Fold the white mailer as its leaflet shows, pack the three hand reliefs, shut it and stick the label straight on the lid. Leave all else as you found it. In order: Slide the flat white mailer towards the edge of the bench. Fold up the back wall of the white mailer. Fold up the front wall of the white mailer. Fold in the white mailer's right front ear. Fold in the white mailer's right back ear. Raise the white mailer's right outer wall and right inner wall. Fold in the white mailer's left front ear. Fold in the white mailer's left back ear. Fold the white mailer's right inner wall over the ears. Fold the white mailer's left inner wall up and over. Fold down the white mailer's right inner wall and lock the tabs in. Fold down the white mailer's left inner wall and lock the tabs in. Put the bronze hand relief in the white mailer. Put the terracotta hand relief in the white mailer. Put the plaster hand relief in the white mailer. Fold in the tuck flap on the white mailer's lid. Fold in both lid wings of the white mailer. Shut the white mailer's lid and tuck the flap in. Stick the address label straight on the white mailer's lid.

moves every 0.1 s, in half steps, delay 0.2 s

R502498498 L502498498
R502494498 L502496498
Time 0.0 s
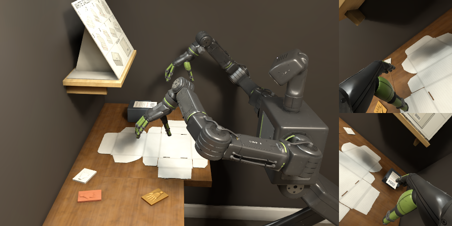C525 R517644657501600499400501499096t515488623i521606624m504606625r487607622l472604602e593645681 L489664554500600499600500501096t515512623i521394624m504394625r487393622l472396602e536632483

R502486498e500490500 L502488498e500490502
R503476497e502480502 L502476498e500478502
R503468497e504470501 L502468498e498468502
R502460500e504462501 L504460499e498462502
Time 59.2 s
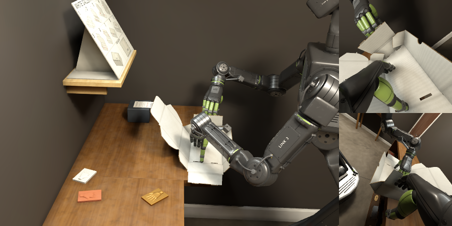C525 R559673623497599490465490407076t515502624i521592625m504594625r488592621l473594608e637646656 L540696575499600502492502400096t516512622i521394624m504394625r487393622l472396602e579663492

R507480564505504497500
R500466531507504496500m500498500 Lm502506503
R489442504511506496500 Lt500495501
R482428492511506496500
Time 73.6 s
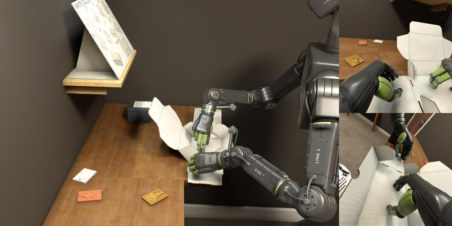C525 R544695588499600499459499409052t516512624i524582625m506577625r490541560l478541554e621657637 L536689543493570571600506504030t515476624i521431625m504431626r488430622l472428610e606658446

Rt499507500
hold
Rr500500501
L499498504
hold
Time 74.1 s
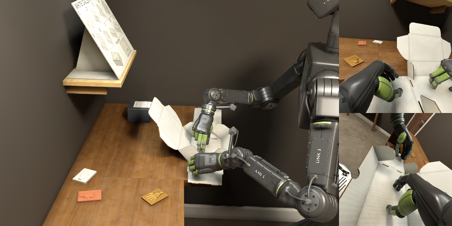C525 R544695588499600499459499409052t516513624i524582625m506577625r490542559l478541554e621657637 L536689544493569572600506504030t515476624i521431625m504431626r488430622l472428610e606658446

Rl500500501 L498500502
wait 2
Rm500501500 Lt500502500i500496500
Lt500515501i500480499m500489500r500496500l500499500
Lt500536498i500459493m500468497r500483500l499489499
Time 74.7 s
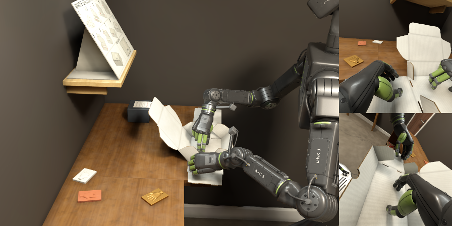C525 R544695588499600499459499409052t516513624i524582625m506577625r490542560l478541555e621657637 L536689544493569572600506504031t515476624i521430626m504431626r488430622l472428610e606658447

Lt500550487i500453486m500452489r500462495l498476496
Lt498542483i500461483m500457486r500452488l497458482
Lt499526484m500470485r500460484l496462478
Lt501511491i500490494r500477488l500477483
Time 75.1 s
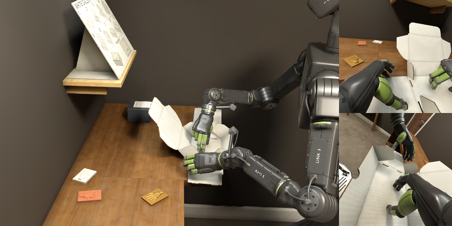C525 R544695588500600499459499409052t516513624i524582625m506577625r490542560l478541555e621657637 L536689544493569572600506504096t515525616i521380613m504384617r487393618l470402604e606658447

Lt501504496i500497498r500490493l501490491
Li500499499r500496497l501496496
Rt499508500m500499500 L499488506501498494500l500497497
L502470512502498481500l500498497
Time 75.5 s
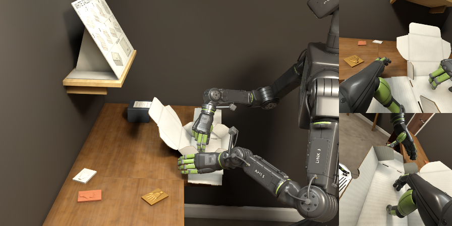C525 R544695588500600499459499409052t516513624i524582625m506577625r490542560l478541555e621657637 L536689544493569572600506504096t515536607i521371607m504370608r487370605l470377586e606658447

Rr500500499l501500499 L504460520500498473500
L505462525500498473500
L506466529501498477500
Rt499507499 L507474531500500482500
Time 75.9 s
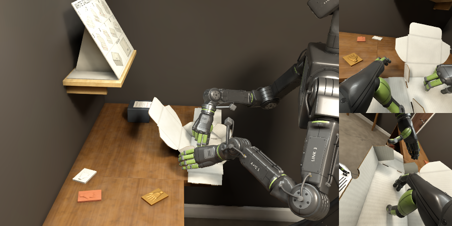C525 R544695588500600500459500409052t516513624i524582625m506576625r490542559l479541554e621656637 L538682548503569572599489506096t515536607i521370607m504370608r487369605l470377586e598657448

Rm500501500 L506482538499500488500
Rr500500501 L507490542499500494500
Rt499507500l500500501 L506496548499500496500
L507500554e488520548
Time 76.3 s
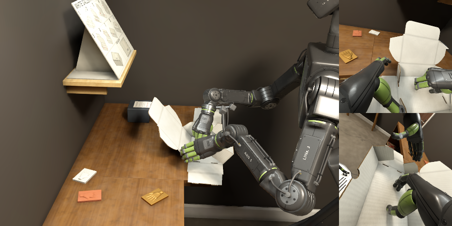C525 R544695588500600499459499409052t516513624i524582625m506576625r490542559l479541554e621657637 L539678555509568572598480507096t515536607i521370607m504370608r487369605l470377586e593660456

Rt499508500r499500500 L510504545e494516538
Rm500499500r499500499l500500499 L513506522
Rt499508500i500496500 L517506505
L525506495500502502500
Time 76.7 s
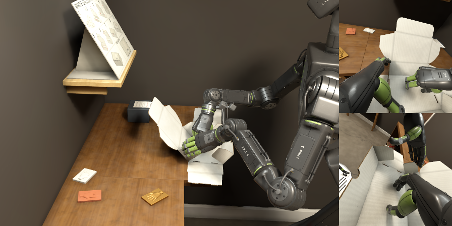C525 R544695588500600499459499409052t516513624i524582625m506577625r490542560l479541554e621657637 L542679564510568572598479507096t515536607i521370607m504370608r487369605l470377586e591664464

Rr500501499 L531506493501504504500
L535510491501506506500
L534514489501510506500
Rt499507499m500501500 L534520487501512506500i498501501
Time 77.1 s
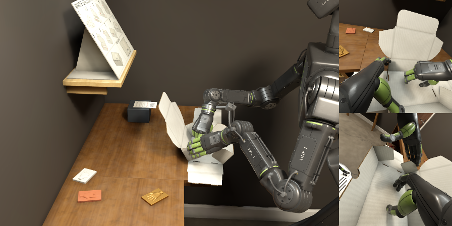C525 R544695588500600499459499409051t516513624i524582625m506576625r490542559l478541553e621656637 L548680563509568573598482504096t515536607i522369606m504370608r487369605l470377586e597664461

Ri500497500r500499501 L528526486502514508500
Rt499506500l501500501 L518530490502514512500
L509536494504512518500i495503502
Rt499507500i500496500 L501540496505508523500i494504502
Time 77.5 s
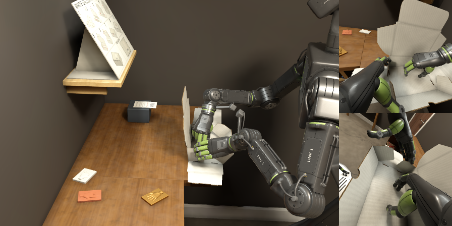C525 R544695588499600499459499409052t516513624i524583625m506576625r490541559l478541554e621657637 L555683560510568573599492493096t515536607i525368605m504370608r487369605l470377586e602662453

Rt499508500 L496544499509504533500i493505503
Rr500500499l500500499 L492546500513498542500i493505503
L494540499511498532500i492504503
L498526500505498513500i492504502m502500501
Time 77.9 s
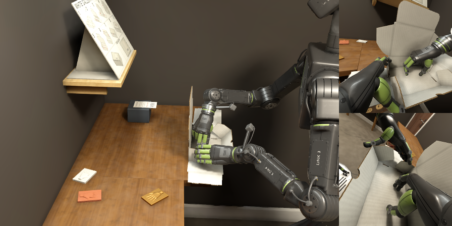C525 R544695588500600500459499409052t516513624i524582625m506577625r490541560l479541554e621657637 L554690560494563578597521491096t515536607i524370607m503369608r487369605l470377586e617665454

L496512501500498500500i491503502
Lm503501501
Li491504502
Rt500506500 Lm504502501
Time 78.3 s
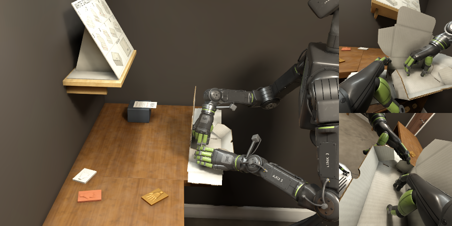C525 R545695588499600500459500409051t516514624i524582625m506577625r490541559l478540553e621657637 L554692560488560579595529492096t515536607i523370607m502368608r487369605l470377586e623666457

Rr500500501l500500501 Li491504501
Ri500497501 L495508505499496496500t500493507i496514510m502513510r500512510l502511511
L494506509499486496500t500488510i498512510m502513511
L494506511499482494500t500489509i498512510m502513510r500512509l501512510e537516541
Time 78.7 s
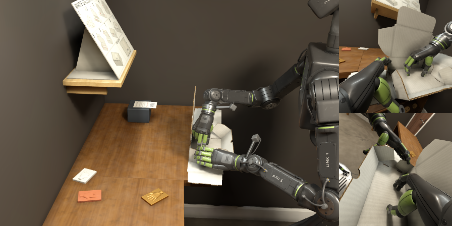C525 R545695588499600500459500409052t516513624i524582625m506577625r490541560l478540554e621657637 L553692560487560579595530493096t515535608i523372609m502370609r487372607l471379588e625667458

L496508509498484492500t501491505i496515509m501515509r500513508l500508506e528512535
L493506508500488492500t501500501i495517509m501516509r500512507l500506504e513508524
L493504506500492490500t501509493i495511506m501516508r500505503
L493504504499494488500i495507503m502511504r500503502
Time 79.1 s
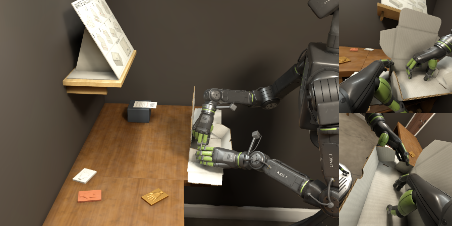C525 R545695588499600499459499409051t516513624i523582625m506577625r490541560l478540554e621657637 L552691561478560577596529505096t514523617i526387620m502379619r487389619l472395602e632669465

L493502504499498488500i496503502m502512504
L492502502499498488500t500495503i496503501m502508502r500504501l499499499
L492500500498498488500t501485509i496508502m502510502
L492500500498500488500t501476512i496513503m502513502
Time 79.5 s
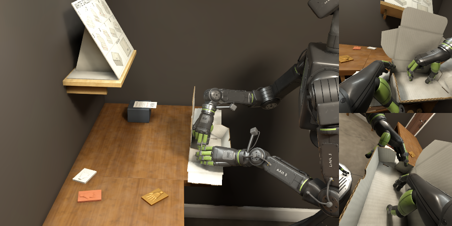C525 R545695588499600499459499409051t516513624i523582625m506577625r490541560l478540554e621657637 L551690561478561576597525508096t515532611i525393624m502384622r488393621l473398604e631670466

L490498500499500488500t502476509i496513502m502513502
L490498500499500488500t502478506i497514503m502518505r500504500l499499500
L490498500500500490500t502478504i497514502m502519504r500509500l500503502
L489498498500500490500t501485502i498508501m502516503r500509500l500504502
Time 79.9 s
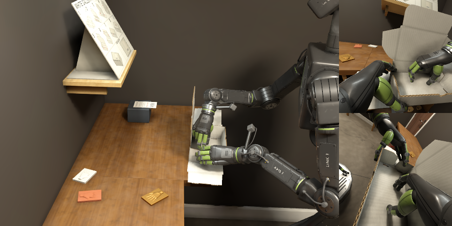C525 R545695588499600499459499409051t516513624i523582625m506577625r490541560l478540554e621657637 L550688560481564575598519509094t514508623i523408627m502390623r488396621l472400604e626670465

L487496499499502488500t501491501i498500499m502512501r500506500l500504502
L485496499500502490500t501496500i498495498r500504500l500503501
Lt501500500i498492499m502508501
Lt502504499i499490499m502507501
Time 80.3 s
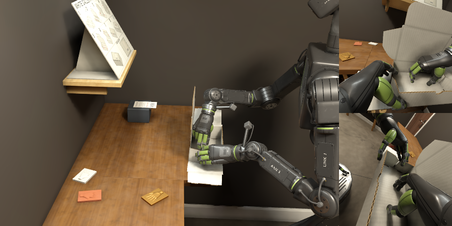C525 R544695588499600499459499409051t516514624i523582625m506577625r490541560l478540554e621657637 L549688560485565575599513509085t513507623i522418627m502395624r488405621l472405607e622669463

Lt501506498i499489499
Lt501499502i499499498m502515501r500508500l500506502
Li499499498r500509500l500507502
hold
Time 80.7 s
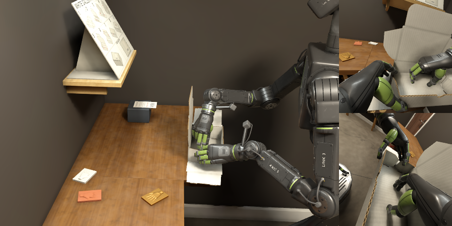C525 R544695588499600499459499409051t516514624i523582625m506577625r490541560l478540554e621657637 L548687559485565575599513509093t514513622i522414627m502395624r488408621l473407607e622669463

Lt501496501
Lt501498501i499494500m502512501
L497506503
L497510503i499493500
Lt500499501
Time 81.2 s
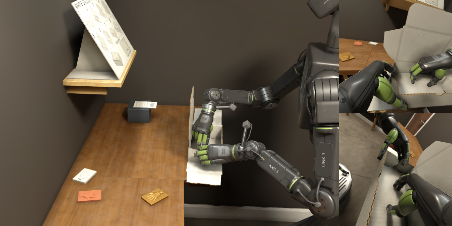C525 R544695588499600499459499409051t516514624i523582625m506577625r490541560l478540554e621657637 L548687559485565575599513509088t515511623i522418626m502397625r488415621l473413609e622669463

L497510503
hold
hold
hold
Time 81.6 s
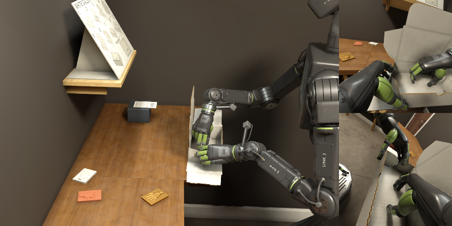C525 R544695588499600499459499409051t516514624i523582625m506577625r490541560l478540554e621657637 L548688559485565575599513509088t515511623i522418626m502397624r488415621l473413609e622669463

R507462505t500510499i500495500m500498500
R508400509502500498500t500514498i500493499m500496499r500501498l501500499
R502374512500504500500t499497501i501498500m500502501r500499503l500499502 L497506503
R512394516498504500500t499493501i501501500r500499503
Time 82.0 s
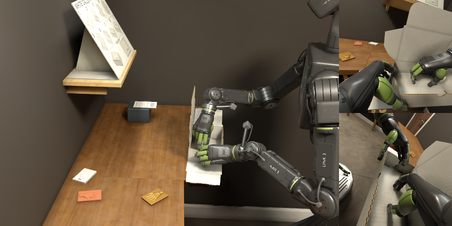C525 R545689589500600500459500409042t516521624i523579626m506576625r490541560l478540554e619654639 L548688559485565575599513509089t515511623i523416626m502398625r488415621l473413609e622669463

R518416535497508503500
R515454532r500500502l501500502
R507486513r500500502
R502500502500500498500r500500502l501500502
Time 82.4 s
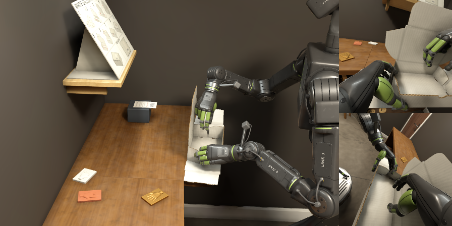C525 R548668595499600499455498411047t515516624i524578625m506578625r490541562l478539556e619649645 L547688560485565575599513509089t515511623i523416626m502398625r488415621l473413609e622669463

Rr500500502l500500502
R500498500500500500500r500500502 L500498500500500500500
hold
hold
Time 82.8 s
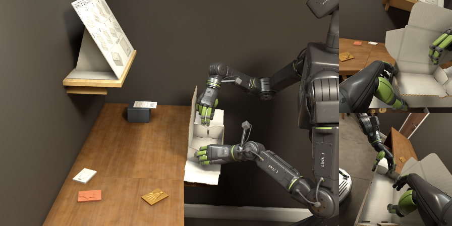C525 R548668595500600498455498411048t515516624i524578625m506578626r490541565l479539559e619649645 L547688560485565575599513509089t515511623i523416626m502398625r488415621l473413609e622669463

hold
L502500498
hold
R505494503500502500500 L502502500
R511486512500504502500 L504506499502502498500
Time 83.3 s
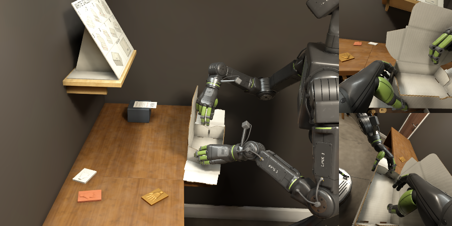C525 R548668596499600498455498411048t515516624i524578625m506578626r490541566l478539559e619649645 L547688560485565575599513509089t515511623i523415626m502399625r488415621l473413609e622669463

R522478544497510503500 L505508497501502496500
R534470585491518506500
R544472609490522508500
R545484617488522509500
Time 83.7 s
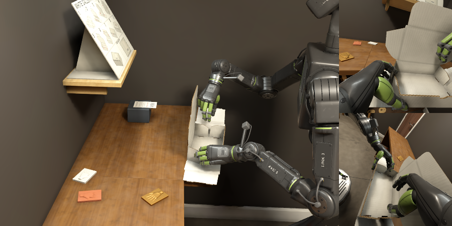C525 R552663606497600495448494415048t515516624i524579625m506578626r490541566l478539559e627647652 L547688559486564575599513508090t515511623i523414626m502399625r488415621l473413609e622669462

R545498625486520509500e604488535
R547506635484518512500e603488523
R542512622484516514500
R535518597485512515500
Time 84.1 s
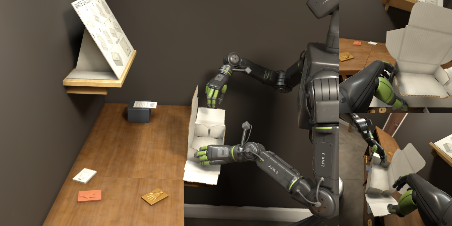C525 R561662633487598485436480426048t515516624i524579625m506578626r490541566l478539559e650644660 L548688559485565575599513508090t515511623i523414626m502398625r488415621l473413609e622669462

R522542555483506518500
R510576518480502521500
R502580491483500516500
R497556478491500508500
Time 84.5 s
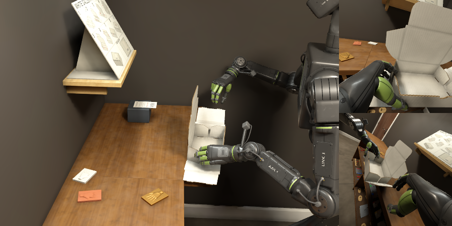C525 R566672648472592472436461434048t515516624i524579625m506578626r490541566l478539559e661649656 L548688559485565575599513508090t515511623i524414626m502398625r488415621l473413609e622669462

R492528461498496502500
R488510441505492495500
R484490432512490489500
R482472432519490484500
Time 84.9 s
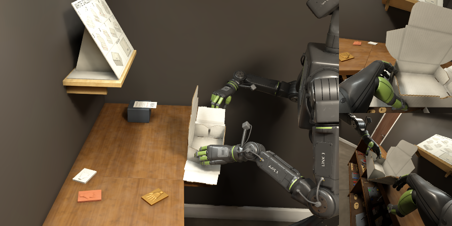C525 R565680639471591469439458433048t515516624i524578625m506578626r490541566l478539559e661654651 L548688559485565575599513508090t515511623i524414626m502398625r488415621l473413609e622669462

R481462439523484483500
R477464441523476483500
R474472446521470485500
R473482449518464488500
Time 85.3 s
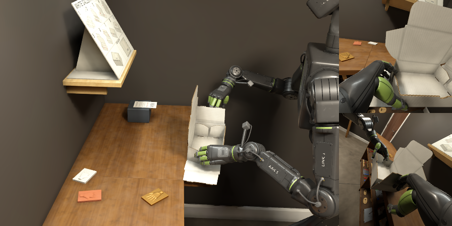C525 R561674626486597481444477420048t515516624i524578625m506578626r490541566l478539559e650650655 L548688559485565575599513508090t515511623i523413626m502398625r488415621l473413609e622669462

R474494454514468491500
R477504458513476493500
R481512459510482498500m501503500
R483518461507484505500m501504500
